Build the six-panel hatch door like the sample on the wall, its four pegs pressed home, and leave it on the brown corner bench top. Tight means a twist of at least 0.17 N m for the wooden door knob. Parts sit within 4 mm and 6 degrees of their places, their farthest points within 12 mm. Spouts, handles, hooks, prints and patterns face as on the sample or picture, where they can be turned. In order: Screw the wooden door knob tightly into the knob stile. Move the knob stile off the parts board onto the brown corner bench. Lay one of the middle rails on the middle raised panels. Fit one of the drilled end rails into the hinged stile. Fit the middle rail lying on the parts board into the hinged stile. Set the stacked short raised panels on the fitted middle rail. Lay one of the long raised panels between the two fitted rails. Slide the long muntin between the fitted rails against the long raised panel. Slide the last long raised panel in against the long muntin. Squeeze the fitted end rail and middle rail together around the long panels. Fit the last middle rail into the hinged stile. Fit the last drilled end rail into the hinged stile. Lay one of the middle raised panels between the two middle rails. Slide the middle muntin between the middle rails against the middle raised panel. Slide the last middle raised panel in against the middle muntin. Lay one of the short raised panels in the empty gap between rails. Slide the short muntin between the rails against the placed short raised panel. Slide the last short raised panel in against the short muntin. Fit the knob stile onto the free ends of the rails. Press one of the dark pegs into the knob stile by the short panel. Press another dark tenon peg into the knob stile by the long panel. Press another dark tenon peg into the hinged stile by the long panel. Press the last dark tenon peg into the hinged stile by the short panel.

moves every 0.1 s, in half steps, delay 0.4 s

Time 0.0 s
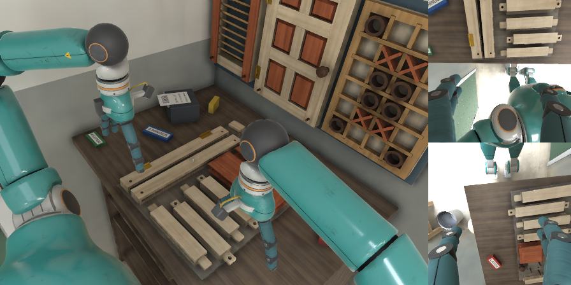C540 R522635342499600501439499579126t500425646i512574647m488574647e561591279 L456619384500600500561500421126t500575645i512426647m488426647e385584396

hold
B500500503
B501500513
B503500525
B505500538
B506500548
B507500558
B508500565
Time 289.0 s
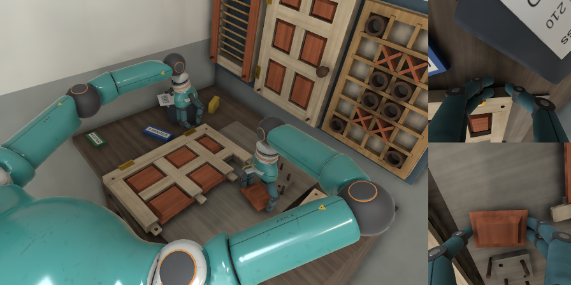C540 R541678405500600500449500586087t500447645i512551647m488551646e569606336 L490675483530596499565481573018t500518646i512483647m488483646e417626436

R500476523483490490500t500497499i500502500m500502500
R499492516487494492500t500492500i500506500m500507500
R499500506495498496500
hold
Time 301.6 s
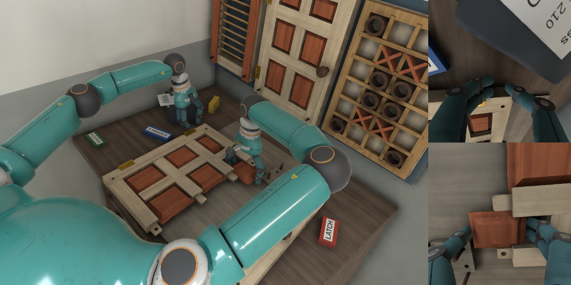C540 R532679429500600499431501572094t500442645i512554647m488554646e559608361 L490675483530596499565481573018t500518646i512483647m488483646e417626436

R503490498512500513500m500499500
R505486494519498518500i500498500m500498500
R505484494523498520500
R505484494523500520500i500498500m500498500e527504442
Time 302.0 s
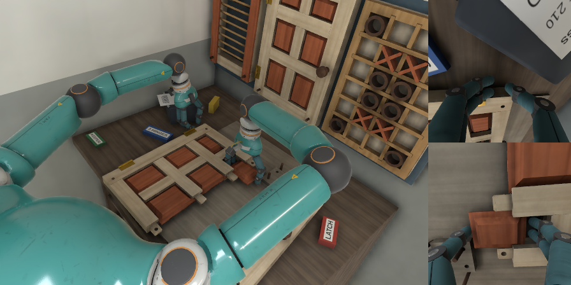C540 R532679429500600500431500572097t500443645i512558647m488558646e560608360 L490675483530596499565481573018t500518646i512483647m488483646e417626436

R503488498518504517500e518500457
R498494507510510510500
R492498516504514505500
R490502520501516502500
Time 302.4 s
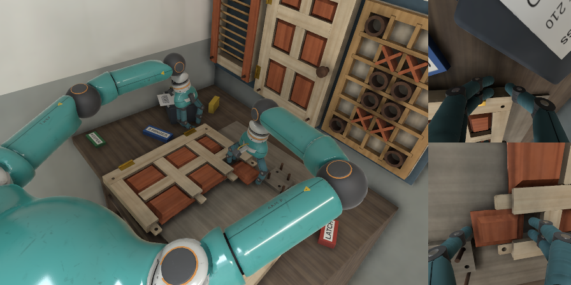C540 R533676429488598513431482571096t500443645i512557647m488557646e565610351 L490675483530596499565481573018t500518646i512483647m488483646e417626436

R492500519500518500500
R490500517500518500500
R487500520500514500500
R484500522500508500500
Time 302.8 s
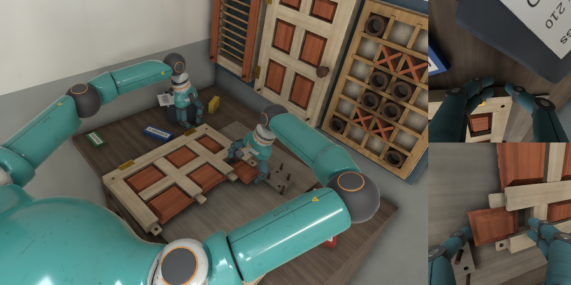C540 R533674430481595523438470573096t500443645i512556647m488556646e567610346 L490675483530596499565481573018t500518646i512483647m488483646e417626436

R480500523
R480500520
R483500518
R485500516t500502501
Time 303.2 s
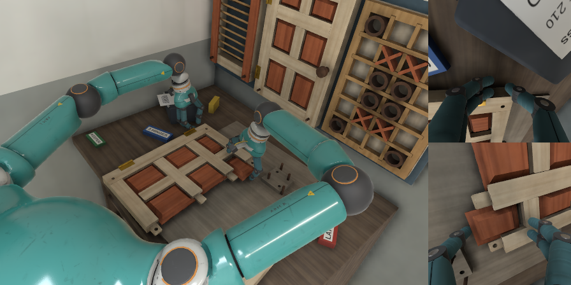C540 R530674434484595525448470580096t500443645i512556647m488556646e566609350 L490675483529596499565481573018t500518646i512483647m488483646e417626436

R484500515
R485500514t500503501 Lm500500501
R488500511t500504501
hold
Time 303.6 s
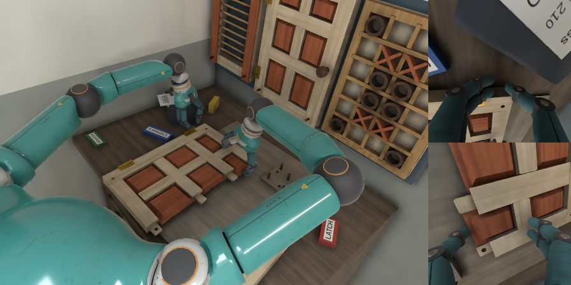C540 R526674439484595525449470581097t500441645i512556647m488556646e563609355 L490675483529596499566481573018t500518646i512483647m488483646e417626436

Rt500505501
hold
hold
R500502503t500504500 L498496501
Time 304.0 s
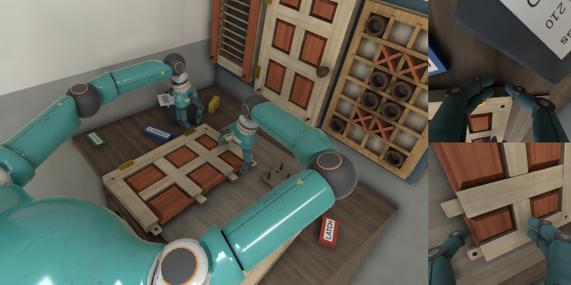C540 R523674441484596525449470581098t500441645i512556647m488556646e561609358 L490675483529596499566481573018t500518646i512483647m488483647e417626436

L496490505m500501499
R497500502 L496480505
R495500504 L498470501
R495500506 L502460499
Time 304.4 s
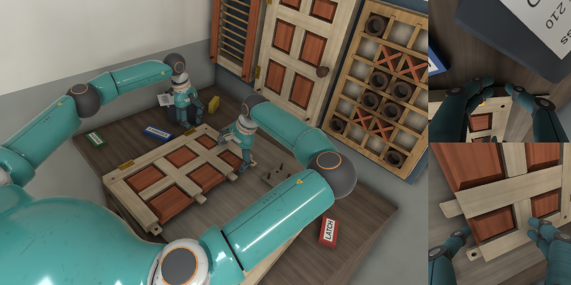C540 R523674441484595525449470580096t500443646i512556647m488556646e561609358 L490675483529596499566481573018t500518646i512483647m488483647e417626436

R493500508t500502500 L503456498m500499500
R492500506 L504460495
R495500504 L504464495
R497500502 L505472496
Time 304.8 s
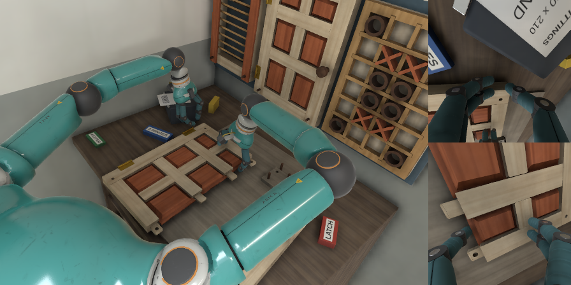C540 R523674442484595525449470580094t500444646i512556647m488556646e561609359 L490669484530596499566481573018t500518646i512483647m488484646e417624435

R498500501t500502500 L506476495
R503498498 L504482495
R507498492e501490492 L500488497
Rt500501501e501492492 L500494500
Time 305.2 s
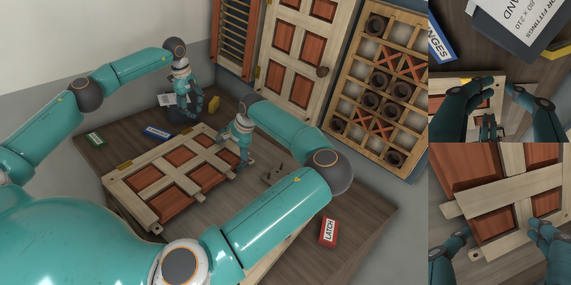C540 R522674443484595525449470580095t500444645i512556647m488556646e560609360 L491661483530595499565480573018t500518646i512483647m488483646e420620433

R503500498t500499500
Rt500498500
hold
hold
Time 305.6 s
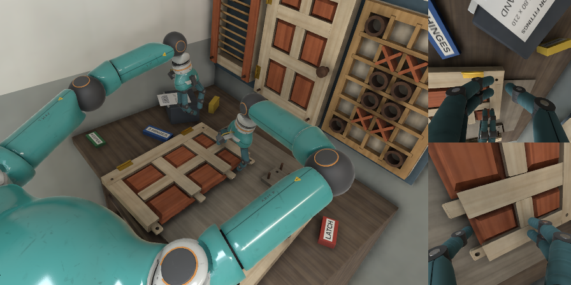C540 R522674442484595525449470580093t500445645i512556647m488556646e560609359 L491657482530595499566480573018t500518646i512483647m488483646e422618432

R502500499
R505496496
R504480495
R499464496
R496466485
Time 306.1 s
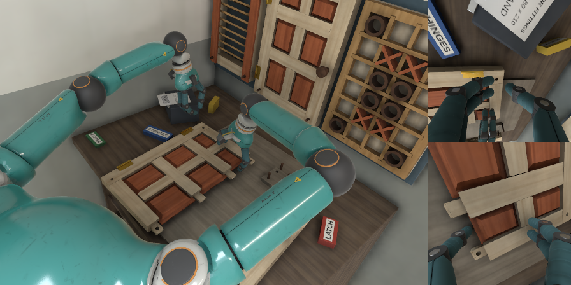C540 R523674442484595525449470580095t500444646i512556647m488556646e561608359 L491657482530595499566480573018t500518646i512483647m488483646e423618432

R495474476
R497486482
hold
hold
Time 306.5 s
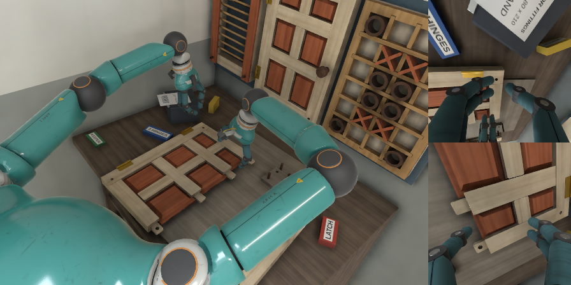C540 R523669441484595525449470580095t500444646i512556647m488556646e561607357 L491657482530595499566480573018t500518646i512483647m488483646e423618432

hold
B496498503
B486491513
B473483525
B464477533
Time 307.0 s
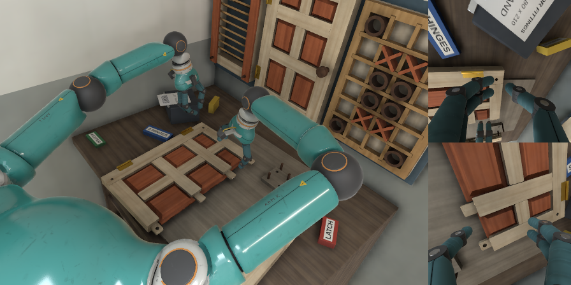C540 R522666438484595525449470580095t500444646i512556647m488556646e562606355 L491657482530595499566480573018t500518646i512483647m488483646e422618432

R501496492 B463477533
B471482526
B485491514
hold
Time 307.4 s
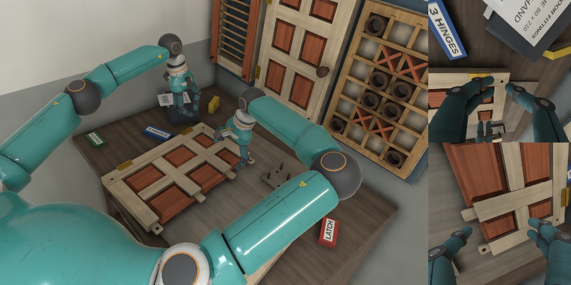C540 R519667436483596524446470579095t500444646i512556647m488556646e561606353 L486658479530595500563481576018t500518646i512483647m488483646e420618424

hold
hold
hold
hold
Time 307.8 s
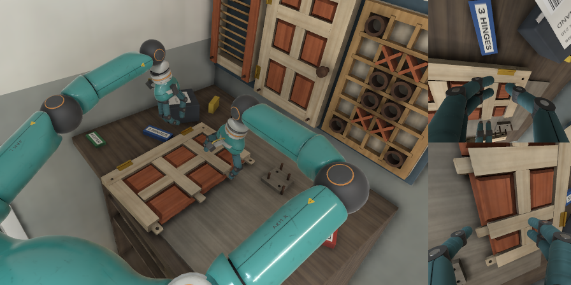C540 R513666425481595523440470574095t500444646i512556647m488556646e562606348 L477657466530595503557480580018t500518646i512483647m488483646e414618408

hold
hold
R485500484500500503500t500506500i500494500m500494500 L483504488498502501500
R468502464498498504500t500512500i500488500m500487500 L466508471497504502500
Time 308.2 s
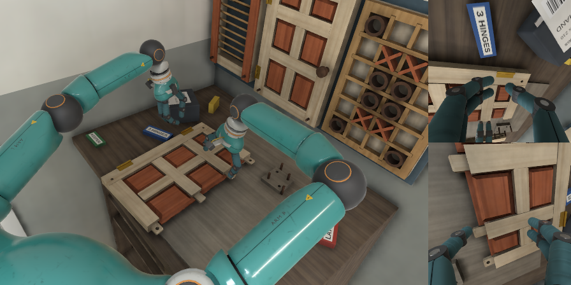C540 R513666427481595523440470574095t500444646i512556647m488556646e561606349 L477657467530595502557480580018t500518646i512483647m488483646e414618409

R449502448499496506500i500488500 L444512455495506504500
R435502434498496507500i500488500m500488500 L430516443492508506500
R428504421497496510500t500504500i500488500m500488500e506488481 L418518434490508507500
R421504414497496510500t500503500i500495500m500495500e504484482 L413520428490510507500
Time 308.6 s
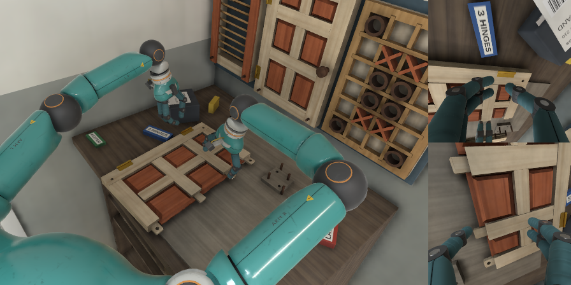C540 R512667425480595523440470574093t500445646i512555647m488555646e562606348 L476658466529596502557481580018t500518646i512483647m488483646e411618410

R418504411496496511500t500505500i500495500m500495500e498488491 L410520423490510507500
R418504414496496511500t500504500i500496500m500497500e496490498 L409522426489510508500
R418504414496494511500t500505500e491488504 L417520432490510507500
R420506413496494511500t500505500e486486511 L427518440492508509500
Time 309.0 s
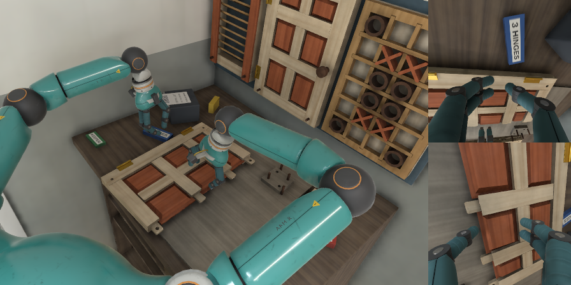C540 R498667411474594521440467573068t500455646i512541647m488540646e564604344 L461661454525597496562487578018t500518646i512483647m488483646e387618414

R426504421497496510500t500502500m500498500e482484516 L445512454492506506500
R434504429497496510500t500506499i500495499m500494499e476482518 L464508469495506504500
R450504447t500502500i500500499m500499500e480486517 L482506486
R469502466498498504500t500501500i500501500m500501500e485492514 L495502496
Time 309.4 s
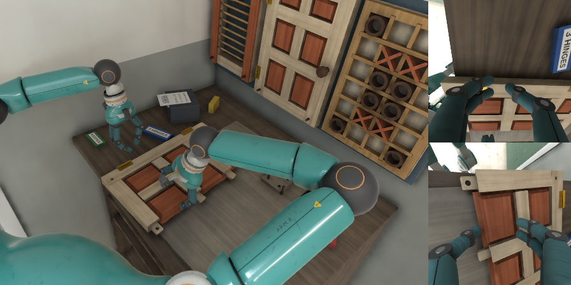C540 R479668392467593518440465571058t500460646i512536647m488536646e562601343 L442666438519597489568495573018t500518646i512483647m488483646e365619411

R485502484
hold
R499500498
hold
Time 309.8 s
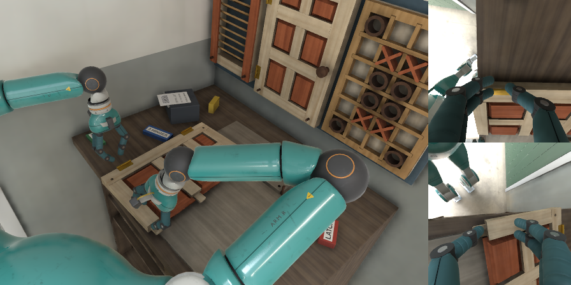C540 R465669376461591515440462571050t500465645i512532646m488532646e558598347 L433668430516598485570499571018t500518646i512483647m488483646e357619408

R500500500
hold
hold
R501514502
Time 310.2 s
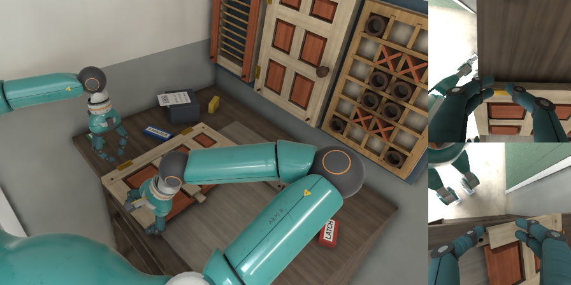C540 R463669374460590515440462570053t500464645i512535647m488534646e557597348 L433668430516598485571500571018t500518646i512483647m488483646e357619408

R501528502
R504528502
R505520504
R506510505
R508502507
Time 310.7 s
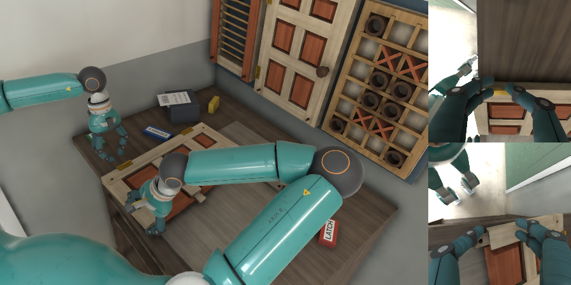C540 R463671374460590514440462570053t500464645i512535647m488534646e557598348 L433668430516598485571500571018t500518646i512483647m488483646e357619408

R509500508
R506500508
R504500505
hold
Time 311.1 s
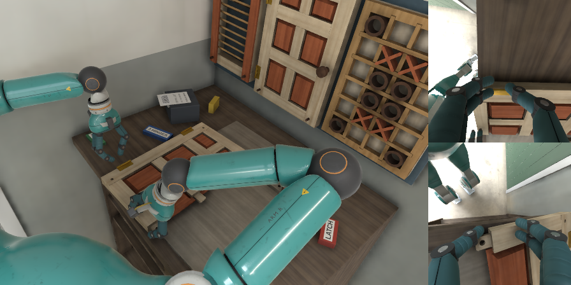C540 R464675375460590514440462570053t500464645i512535647m488534646e557600350 L433668430516598485571500571018t500518646i512483647m488483646e357619408

R499498498
R496494495
R496480495
R498470497
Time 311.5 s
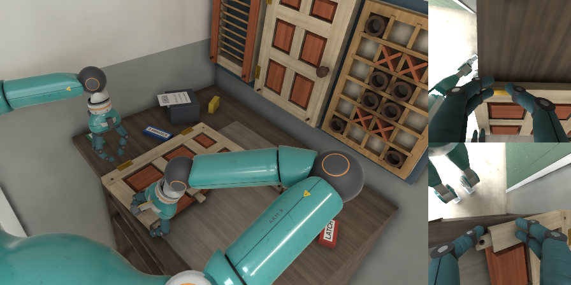C540 R465675376460590515440462570053t500464645i512535647m488534646e558601349 L433668430516598485571500571018t500518646i512483647m488483646e357619408

R497474500
R497486500
hold
hold
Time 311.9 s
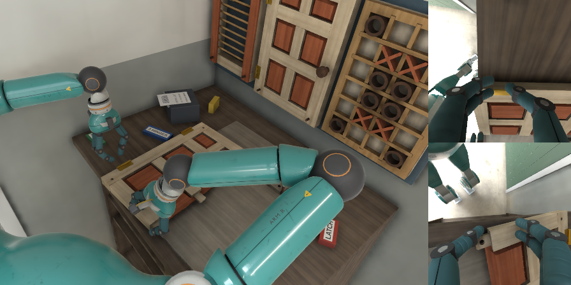C540 R465672375460590515440462570053t500464645i512535647m488534646e558600348 L433668430516598485571500571018t500518646i512483647m488483646e357619408

hold
R510482500
R526466498e521494462
R556468498496498495500e534502445
R586478498494496489500e544514432
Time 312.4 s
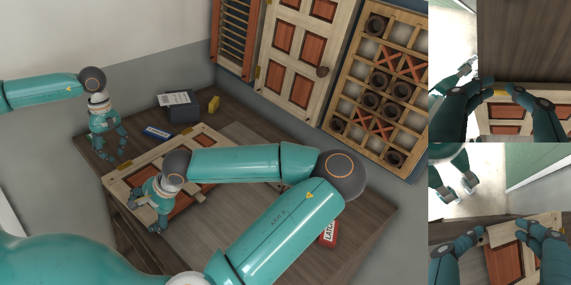C540 R464669375460590515440462570053t500464645i512535647m488534646e558598347 L433668430516598485571500571018t500518646i512483647m488483646e357619408

R606486498494496485500e545520426
R613494498494496482500
R616498498494496482500
R619500498494496482500
